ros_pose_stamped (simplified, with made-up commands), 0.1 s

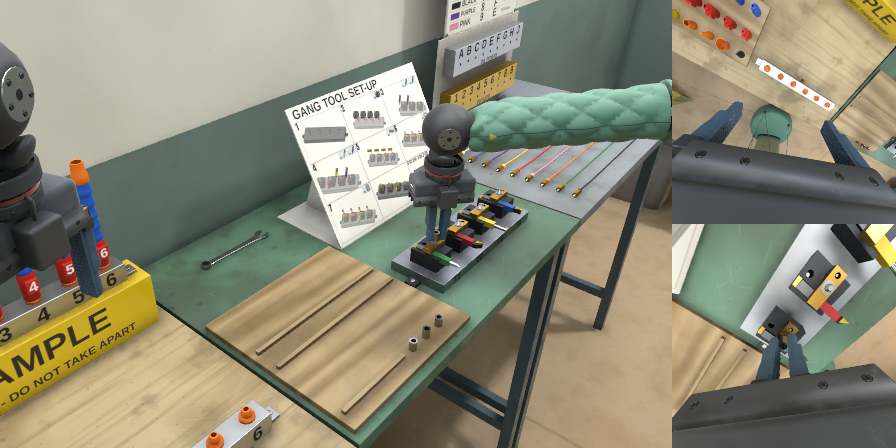R 548 -671 948, 0 0 -100, -84 -54 0, 12. L 744 6 1207, 0 0 -100, 0 -100 0, 110. Camera 350 268 1559, 33 -78 -53, -92 -40 0
right_pose: {position: {x: 0.5484, y: -0.6714, z: 0.9479}, orientation: {x: -0.879, y: 0.478, z: -0.001, w: 0.001}}
right_gripper: {position: 0.0123}
left_pose: {position: {x: 0.7437, y: 0.0058, z: 1.2073}, orientation: {x: -1.000, y: -0.001, z: 0.001, w: 0.001}}
left_gripper: {position: 0.1100}

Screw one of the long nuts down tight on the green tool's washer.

right_pose: {position: {x: 0.5484, y: -0.6717, z: 0.9450}, orientation: {x: -0.732, y: 0.682, z: -0.001, w: 0.001}}
right_gripper: {position: 0.0100}
left_pose: {position: {x: 0.7435, y: 0.0055, z: 1.2072}, orientation: {x: -1.000, y: -0.001, z: 0.001, w: 0.002}}
